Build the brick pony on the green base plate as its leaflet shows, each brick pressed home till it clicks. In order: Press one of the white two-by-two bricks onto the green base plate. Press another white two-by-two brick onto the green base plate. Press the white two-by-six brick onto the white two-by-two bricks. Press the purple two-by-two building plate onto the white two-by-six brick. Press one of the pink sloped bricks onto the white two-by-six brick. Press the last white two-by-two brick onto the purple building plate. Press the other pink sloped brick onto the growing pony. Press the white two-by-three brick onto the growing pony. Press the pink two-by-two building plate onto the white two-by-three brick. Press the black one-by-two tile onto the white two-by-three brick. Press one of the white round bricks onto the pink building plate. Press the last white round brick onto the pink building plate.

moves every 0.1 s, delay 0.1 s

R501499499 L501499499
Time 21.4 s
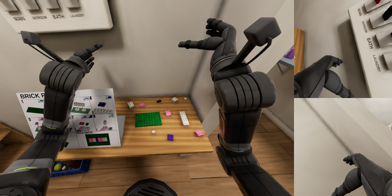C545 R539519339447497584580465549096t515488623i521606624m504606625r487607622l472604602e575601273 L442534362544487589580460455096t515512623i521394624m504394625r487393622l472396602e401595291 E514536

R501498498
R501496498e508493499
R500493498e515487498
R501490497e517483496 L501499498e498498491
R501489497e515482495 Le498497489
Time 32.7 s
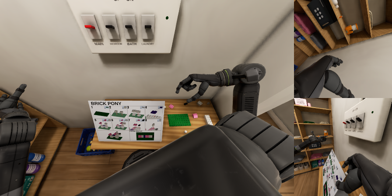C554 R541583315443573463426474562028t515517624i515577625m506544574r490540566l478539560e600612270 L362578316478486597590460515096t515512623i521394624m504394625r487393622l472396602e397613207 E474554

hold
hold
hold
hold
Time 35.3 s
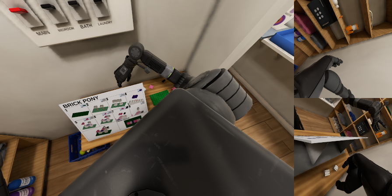C562 R465627346483597520431503427028t515517624i515577625m506544574r490540566l478539560e553607330 L343576271448487584581460543096t515512623i521394624m504394625r487393622l472396602e410610178 E456562

hold
hold
hold
R501499499
hold
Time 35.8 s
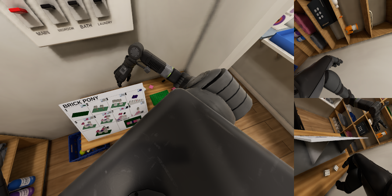C562 R465627346483597519432503427028t515517624i515577625m506544574r490540566l478539560e553607330 L343576271448487584581460543096t515512623i521394624m504394625r487393622l472396602e410610178 E456562

hold
hold
Re504496503
Re512485512
Re518474520
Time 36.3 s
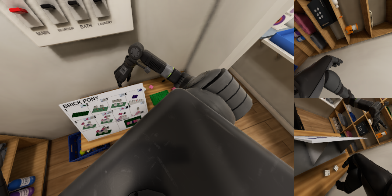C562 R465627345483597519431503427028t515517624i515577625m506544574r490540566l478539560e553606330 L343576271448487584581460543096t515512623i521394624m504394625r487393622l472396602e410610178 E456562

Re518470522
R500499500500500501500e516470520
Re513470518
Re511470517
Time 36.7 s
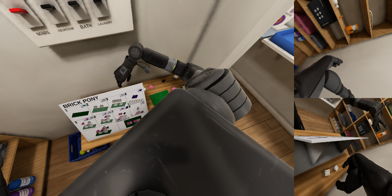C562 R465627345484597520431503427028t515517624i515577625m506544574r490540566l478539560e560595339 L343576271448487584581460543096t515512623i521394624m504394625r487393622l472396602e410611178 E456562

Re508470516
Re506472514
Re504473512
Re503474511
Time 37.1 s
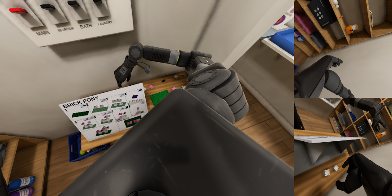C562 R465627345483597520431503427028t515517624i515577625m506544574r490540566l478539560e563583345 L343576271448487584581460543096t515512623i521394624m504394625r487393622l472396602e410611178 E456562

Re502475510
Re500477509
R501499500e500483506
R501499499500500500500e500492502
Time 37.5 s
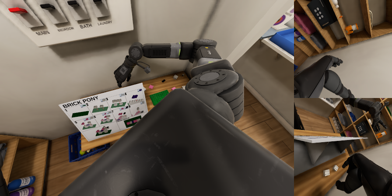C562 R465626345483597520431503427028t515517624i515577625m506544574r490540566l478539560e564572350 L343576271448487584581460543096t515512623i521394624m504394625r487393622l472396602e410610178 E456562

Re500498500
hold
hold
R491501500502498499500
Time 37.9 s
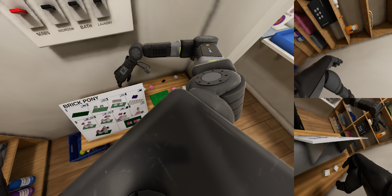C562 R465627345483597520431503427028t515517624i515577625m506544574r490540566l478539560e564570350 L342576271448487584581460543096t515512623i521394624m504394625r487393622l472396602e410611178 E456562

R480504500505495499500
R467509500509491499500
R459513500511488499500
R459520499510489500500
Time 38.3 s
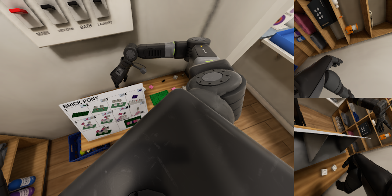C562 R458629346482595525436509423028t515517624i515577625m506544574r490540566l478539560e555573352 L342576271448487584581460543096t515512623i521394624m504394625r487393622l472396602e410611178 E456562

R465525498506493500500
R473531496500500500500
R478534493494508500500
R483535492490513500500
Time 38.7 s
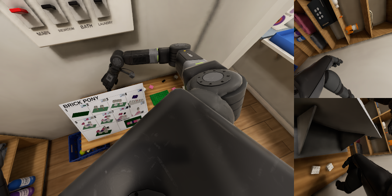C562 R443639345481593531445515418028t515517624i515577625m506544574r490540566l478539560e539580351 L343576271448487584581460543096t515512623i521394624m504394625r487393622l472396602e410611178 E456562

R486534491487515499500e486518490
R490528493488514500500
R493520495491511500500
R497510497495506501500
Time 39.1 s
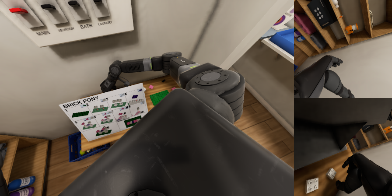C562 R436654342487597518430504429028t515517624i515577625m506544574r490540566l478539560e532588347 L343576271448487584581460543096t515512623i521394624m504394625r487393622l472396602e410611178 E456562

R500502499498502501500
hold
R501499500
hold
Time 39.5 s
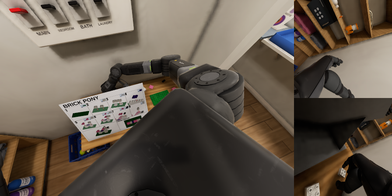C562 R435656341487598514426500433028t515517624i515577625m506544574r490540566l478539560e532590346 L343576271448487584581460543096t515512623i521394624m504394625r487393622l472396602e410611178 E456562

R500499500500501500500
R495499503502504501500
R490499505504508503500
R487498506506510504500
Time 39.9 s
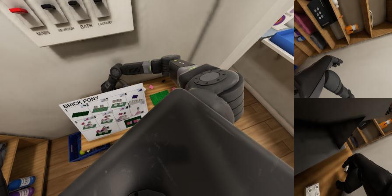C562 R435656341487598514425500434028t515517624i515577625m506544574r490540566l478539560e532590346 L343576271448487584581460543096t515512623i521394624m504394625r487393622l472396602e410611178 E456562

R487497506507509505500
R488493501507502506500
R489492497505495506500
R485494497504489505500
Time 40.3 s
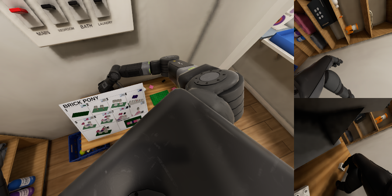C562 R429655344483595525418500443028t515517624i515577625m506544574r490540566l478539560e531591345 L343576271448487584581460543096t515512623i521394624m504394625r487393622l472396602e410611178 E456562

R480498498504487503500
R483504498503490501500
R490508499501495500500
R497507500500498500500
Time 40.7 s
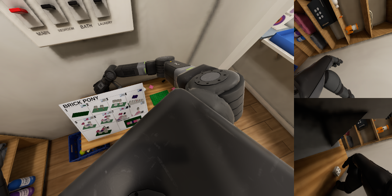C562 R421655343474593527428500431028t515517624i515577625m506544574r490540566l478539560e524591344 L343576271448487584581460543096t515512623i521394624m504394625r487393622l472396602e410611178 E456562

R500502500
hold
hold
R499494498
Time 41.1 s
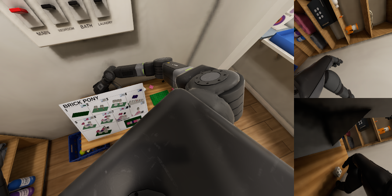C562 R420657343474593527429500430028t515517624i515577625m506544574r490540566l478539560e522592343 L343576271448487584581460543096t515512623i521394624m504394625r487393622l472396602e410611178 E456562

R497489497501501500500
R495488494502502499500
R495492492501503499500e494494503
R496495493
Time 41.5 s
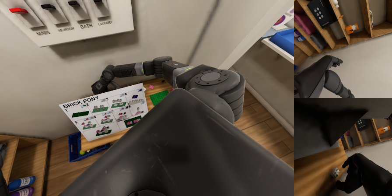C562 R419654342475593528428501431028t515517624i515577625m506544574r490540566l478539560e522591344 L343576271448487584581460543096t515512623i521394624m504394625r487393622l472396602e410611178 E456562

hold
hold
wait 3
R502499500
hold
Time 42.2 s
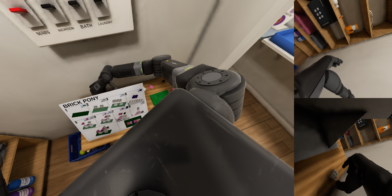C562 R418653340476593529427502432028t515517624i515577625m506544574r490540566l478539560e521589344 L343576271448487584581460543096t515512623i521394624m504394625r487393622l472396602e410610178 E456562

hold
hold
Re498495502
Re496486507
R501499500e494479510
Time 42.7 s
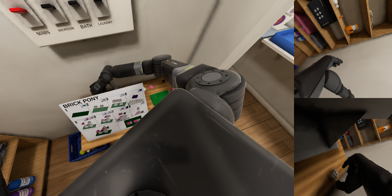C562 R418653340476593529427502432028t515517624i515577625m506544574r490540566l478539560e521589345 L343576271448487584581460543096t515512623i521394624m504394625r487393622l472396602e410611178 E456562

Re492477511
Re491476510
Re491477508
Re490477506
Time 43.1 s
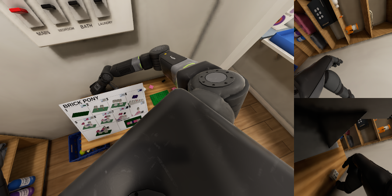C562 R418653340476593529427502432028t515517624i515577625m506544574r490540566l478539560e518579349 L343576271448487584581460543096t515512623i521394624m504394625r487393622l472396602e410611178 E456562

Re489478505
Re488478504
Re489483502
hold
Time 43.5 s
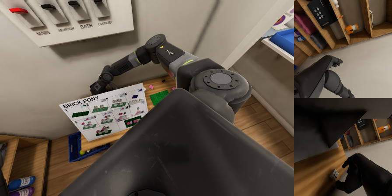C562 R418653340476593529427502432028t515517624i515577625m506544574r490540566l478539560e514570351 L343576271448487584581460543096t515512623i521394624m504394625r487393622l472396602e410611178 E456562

hold
hold
hold
R499503497501500500500
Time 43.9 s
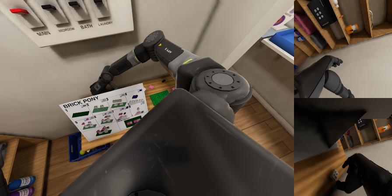C562 R418653340476593529427502432028t515517624i515577625m506544574r490540566l478539560e512568351 L343577271448487584581460543096t515512623i521394624m504394625r487393622l472396602e411611178 E456562

R496507496
R491507500500502501500
R488504506499503501500
R488502510499504501500
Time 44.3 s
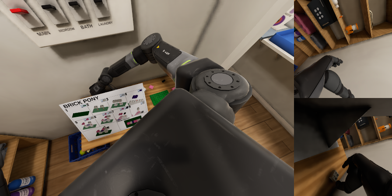C562 R415656340476592529425502433028t515517624i515577625m506544574r490540566l478539560e510570350 L343577271448487584581460543096t515512623i521394624m504394625r487393622l472396602e411611178 E456562

R490502511499504500500
R494502507
hold
hold
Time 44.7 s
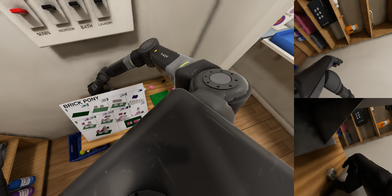C562 R411657343477593529423501436028t515517624i515577625m506544574r490540566l478539560e507574347 L343577271448487584581460543096t515512623i521394624m504394625r487393622l472396602e411611178 E456562

R502498500
R502500500
R501508501500500501500
R500517500500501501500
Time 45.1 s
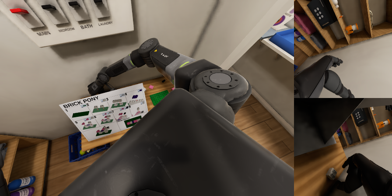C562 R411658344477593529423501436028t515517624i515577625m506544574r490540566l478539560e507574348 L343577271448487584581460543096t515512623i521394624m504394625r487393622l472396602e411611178 E456562

R501520499
R501518499e497513493
R501514500500500501500e498511494
R501511500
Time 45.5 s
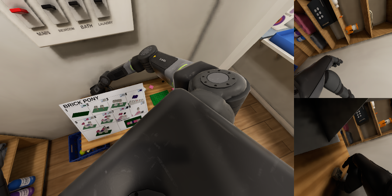C562 R411666344477593529422500437028t515517624i515577625m506544574r490540566l478539560e506579344 L343576271448487584581460543096t515512623i521394624m504394625r487393622l472396602e411610178 E456562

R501505500
hold
hold
Rt500503500i500498500
Rt500505500i500496500
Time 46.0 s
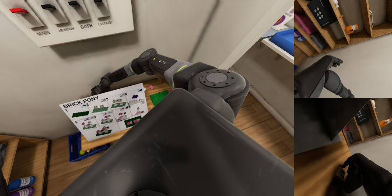C562 R411668344476593529422500437028t515517624i515577625m506544574r490540566l478539560e506582343 L343576271448487584581460543096t515512623i521394624m504394625r487393622l472396602e411611178 E456562

Rt500505500
Rt500504500i500496500
Rt500504500i500496500
Ri500496500
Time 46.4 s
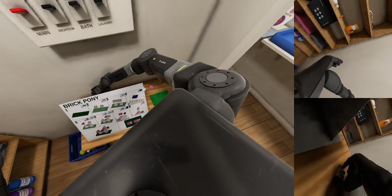C562 R411668344476593529422500437021t515522624i515573625m506544574r490540566l478539560e506582343 L343576271448487584581460543096t515512623i521394624m504394625r487393622l472396602e411611178 E456562

Rt500504500i500496500
Rt500504500i500496500
R501499500i500496500
Rt500509498i501491498m500500499r500500499l500501499
Rt502521494i503480494m500500497r500500497l501500497
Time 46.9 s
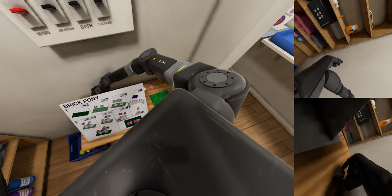C562 R411668344476593529422500437016t515526625i515569625m506544574r490540566l478539560e506582343 L343576271448487584581460543096t515512623i521394624m504394625r487393622l472396602e411611178 E456562

Rt503530489i505471489
Rm500500497r500500497l501501497
Rt503530489i503470489m500500497r500500497l501501497
Rt504529489i499470488m500500497r500500497
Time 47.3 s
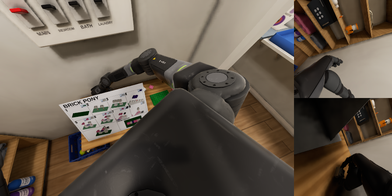C562 R411668344476592529422500437013t514528624i522568625m506544571r490540563l479539556e506582343 L343576271448487584581460543096t515512623i521394624m504394625r487393622l472396602e411611178 E456562

Rt506528489m500500497r500500497l500500498
Rt508529489m500500497r500500497l500500498
Rt512529489i491472487m500500497l500500498
Rt515528489i490472487m500500497r500501498l500501498
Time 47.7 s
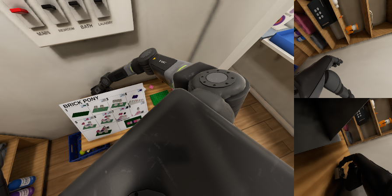C562 R411667344475592529422499437009t509530623i531564625m506544567r491540560l479540554e506582343 L343576271448487584581460543096t515512623i521394624m504394625r487393622l472396602e410611178 E456562

hold
R500498500t514531488i501472489m500501498r499501498l500501499
R501491499t506531488i504475491m500501498r499501499l500501499
R503485499i503474490
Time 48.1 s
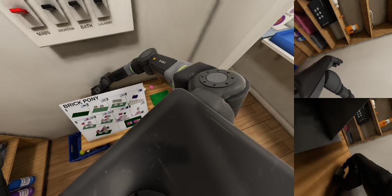C562 R411667344476593529422500437014t522527624i521567625m506544564r490541557l479541552e506582343 L343576271448487584581460543096t515512623i521394624m504394625r487393622l472396602e411611178 E456562

R509483501t500531488i498471488r500501499
R517486502499499501500i505473490r500501499
R527489502498498502500t498530489i503472489
R535490503498498502500i497469486r500502499
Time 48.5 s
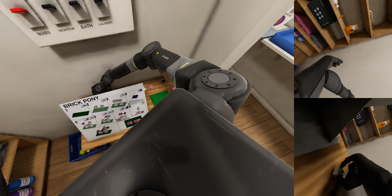C562 R415662344475592529423499436014t521528624i524567626m506545563r490542556l478542551e510577347 L343576271448487584581460543096t515512623i521394624m504394625r487393622l472396602e411611178 E456562

R542491504498498502500t502529489i501470488e541492514
R546490504497497502500e547494512
R550491504497497502500
R552492503497498502500t504530488i492469486
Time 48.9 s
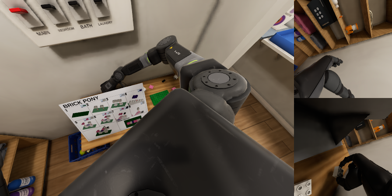C562 R433658345471593524425494434012t516528624i531565626m506545563r490543556l478542551e527574353 L343576271448487585581460543096t515512623i521394624m504394625r487393622l472396602e410610178 E456562

R553493503497499502500t510530488i489469485
R553496502498499502500t513529488
R551498501498500501500t512530488i498470487
R548499501i503473489
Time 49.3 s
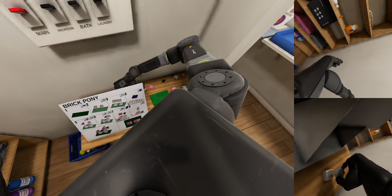C562 R455655346468592521427490433014t523527624i516566625m506545563r490543556l478542551e550573353 L343576271448487585581460543096t515512623i521394624m504394625r487393622l472396602e410610178 E456562

R540500500499501500500t498530489i504474490e534494492
R528501500499501500500e523494494
R514501500t494529489i503472488
Rt493528489i505473489
